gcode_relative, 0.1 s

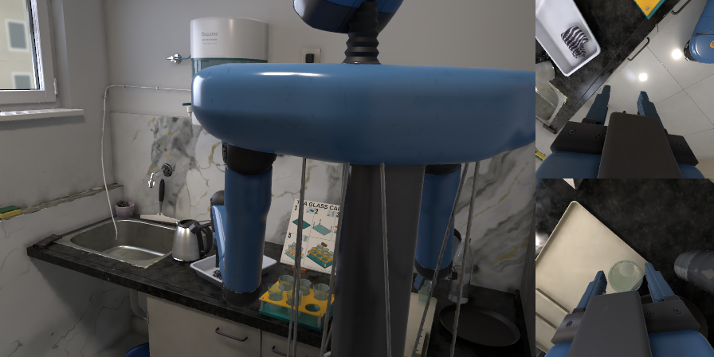R 515 -488 85, 33 9 -94, 26 -97 0, 70. L 503 269 226, 30 4 -95, -96 4 -29, 50. Base. Camera -789 300 810, 96 -14 -23, -14 -99 2

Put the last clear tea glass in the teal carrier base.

T1 G91 G1 X0.0 Y0.0 Z0.0 A0.0 B0.0 C0.0 S52.0
